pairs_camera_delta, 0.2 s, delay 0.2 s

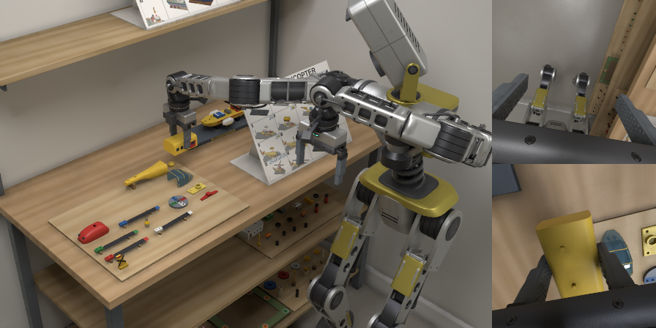R -212 -74 2143, -2 84 54, 70 40 -60, 55. L 178 13 1618, -2 84 54, -71 -39 58, 110. Base. Camera 1200, 2 -84 -54

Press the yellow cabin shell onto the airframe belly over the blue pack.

R: position x=+49 y=-61 z=+87 rotation rx=+0.3 ry=+1.1 rz=+0.7 grip=-10 | L: position x=+0 y=+0 z=+0 | base forward=+0 left=+0 turn_left=+0.0
